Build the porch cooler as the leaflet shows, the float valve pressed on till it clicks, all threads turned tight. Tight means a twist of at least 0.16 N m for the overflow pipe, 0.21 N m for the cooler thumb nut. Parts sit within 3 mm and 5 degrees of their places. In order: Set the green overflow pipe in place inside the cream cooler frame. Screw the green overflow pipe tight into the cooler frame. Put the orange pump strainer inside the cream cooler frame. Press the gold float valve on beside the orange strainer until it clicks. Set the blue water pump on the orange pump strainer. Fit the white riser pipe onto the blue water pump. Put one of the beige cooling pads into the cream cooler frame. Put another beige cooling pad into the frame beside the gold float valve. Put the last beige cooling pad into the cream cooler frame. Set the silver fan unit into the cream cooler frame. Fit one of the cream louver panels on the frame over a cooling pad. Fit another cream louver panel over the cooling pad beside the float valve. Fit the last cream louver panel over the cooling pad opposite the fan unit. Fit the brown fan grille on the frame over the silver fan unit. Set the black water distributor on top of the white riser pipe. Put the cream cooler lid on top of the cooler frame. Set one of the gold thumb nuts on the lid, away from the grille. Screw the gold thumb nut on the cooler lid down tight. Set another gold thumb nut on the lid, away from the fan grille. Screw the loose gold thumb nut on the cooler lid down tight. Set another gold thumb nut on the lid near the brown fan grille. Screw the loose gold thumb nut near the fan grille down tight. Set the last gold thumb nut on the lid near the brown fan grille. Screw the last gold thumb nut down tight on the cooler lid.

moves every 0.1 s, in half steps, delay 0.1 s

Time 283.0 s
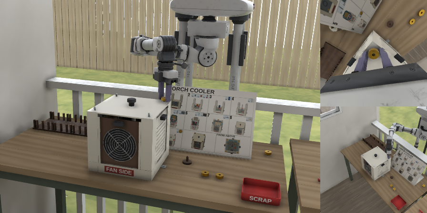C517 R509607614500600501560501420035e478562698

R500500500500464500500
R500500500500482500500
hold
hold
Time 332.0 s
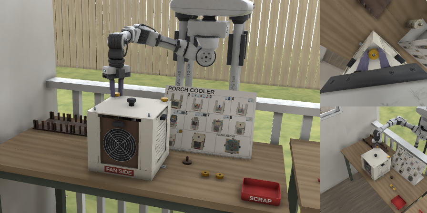C517 R457608628500600501581499559028e476549717

R500500500500544500500
hold
hold
hold
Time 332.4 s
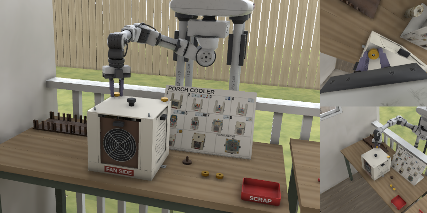C517 R457608628500600501592499539028e477548717

R500500500500502500510
R500500500500502500507
hold
hold
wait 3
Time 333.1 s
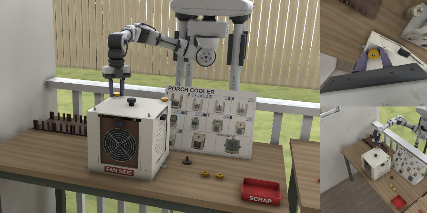C517 R457608628500600501593499538035e477548717

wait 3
R502472501
R505444498500498500500
R524430485500490500500
R550438467500482500509e512478473
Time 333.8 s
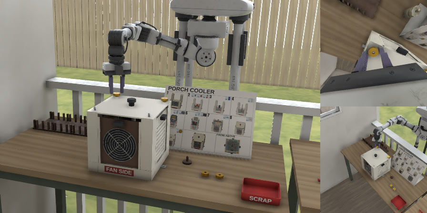C517 R457602628500600501592500538035e478545717

R578468447500472500500e511490457
R601498436500464500500e509504445
R613518428500460500500e513508436
R614522426500458500500
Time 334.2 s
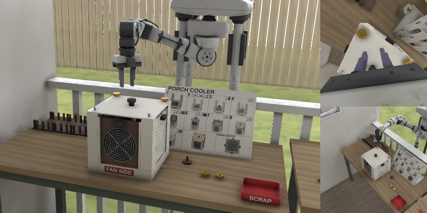C517 R469594621500600501586499551037e480542709

R613522428500458500500
R613520428500458500500
R613520428500460500500
R614522426501460498500
